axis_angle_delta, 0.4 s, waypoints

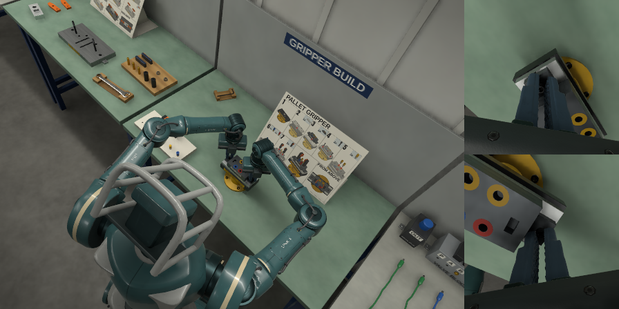R 526 -103 109, 0 0 -100, 44 -90 -1, 9. L 578 28 108, -1 0 -100, 43 -90 0, 8. Base. Camera -185 -212 1253, 55 17 -82, 44 -89 11

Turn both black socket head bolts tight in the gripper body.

right position: 0.1 -0.1 0.0; rotation: 0.00 0.00 1.00 14.2; gripper: 2.4
left position: -0.1 0.1 0.0; rotation: 0.00 0.00 1.00 14.3; gripper: 2.3
base: 0.0 0.0 0.0
